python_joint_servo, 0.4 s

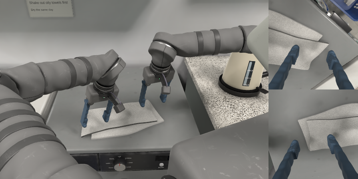R joints 92 27 -97 96 -131 96 -134, 587 -85 948, 24 -1 -97, 7 100 0, 70. L joints 94 25 -105 92 -134 99 -135, 600 140 915, 22 20 -96, -14 97 17, 70. Camera -50 261 1497, 76 -32 -57, -39 -92 0
right.servo_j([1.607, 0.472, -1.690, 1.684, -2.291, 1.670, -2.339])
right.gripper.move(0.070)
left.servo_j([1.637, 0.443, -1.837, 1.601, -2.332, 1.727, -2.350])
left.gripper.move(0.070)

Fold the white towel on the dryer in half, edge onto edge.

left.servo_j([1.693, 0.448, -1.830, 1.611, -2.298, 1.763, -2.379])
